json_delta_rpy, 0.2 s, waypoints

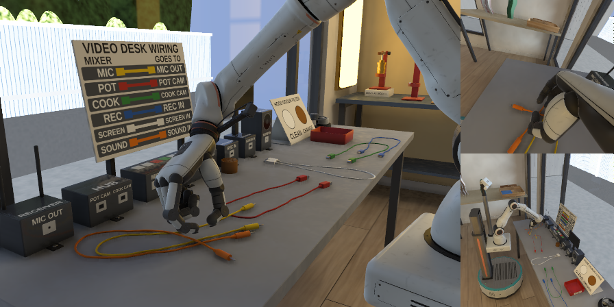R 469 269 35, -38 3 -92, 8 100 0, 10, tips 25 44 154, 25 90 156, 9 62 105, -14 57 94, -31 56 84. Base. Camera -46 769 372, 65 -72 -25, -74 -67 0

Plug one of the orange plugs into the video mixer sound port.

{"arm": {"position": {"x": -4.2, "y": 0.1, "z": -1.7}, "rotation": {"roll": 0.0, "pitch": 0.1, "yaw": 0.2}, "thumb": {"thumb_x": 0.1, "thumb_y": 0.0, "thumb_z": 0.0}, "index": {"index_x": 0.0, "index_y": -1.0, "index_z": 0.1}, "middle": {"middle_x": -0.1, "middle_y": 0.1, "middle_z": 0.3}, "ring": {"ring_x": 0.1, "ring_y": 0.1, "ring_z": 0.3}, "little": {"little_x": 0.3, "little_y": 0.0, "little_z": 0.1}}, "base": {"forward": 0.0, "left": 0.1, "turn_left": 0.0}}
